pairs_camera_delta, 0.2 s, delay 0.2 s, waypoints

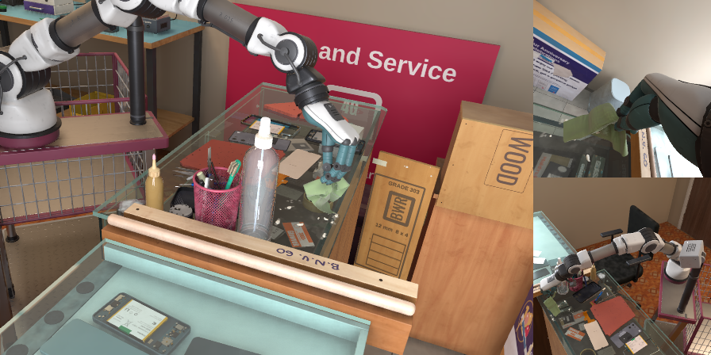R 122 -4 919, -15 94 32, 82 30 -50, 0, tips 14 41 126, 23 50 126, 3 50 127, -13 47 121. Camera 1441, 10 -87 -48

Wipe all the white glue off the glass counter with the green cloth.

position x=+4 y=-8 z=-3 rotation rx=-0.3 ry=-0.1 rz=+0.1 thumb thumb_x=+2 thumb_y=+15 thumb_z=-4 index index_x=-2 index_y=-9 index_z=-4 middle middle_x=+2 middle_y=-6 middle_z=-3 ring ring_x=+0 ring_y=+0 ring_z=+0
